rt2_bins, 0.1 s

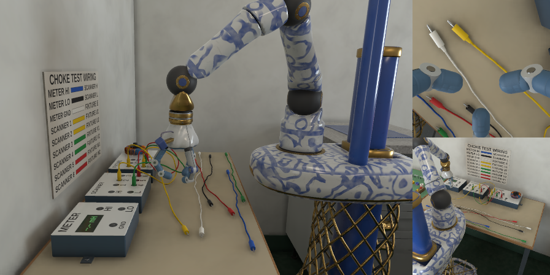R 451 236 931, 1 -3 -100, 55 -84 3, 38, tips 0 -28 133, 23 13 132, -23 13 132. Base. Camera 413 1010 1210, -3 -98 -21, -100 3 3

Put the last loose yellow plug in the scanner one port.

0 125 133 114 129 128 112 185 128 128 128 128 128 128 128 128 128 128 128 128
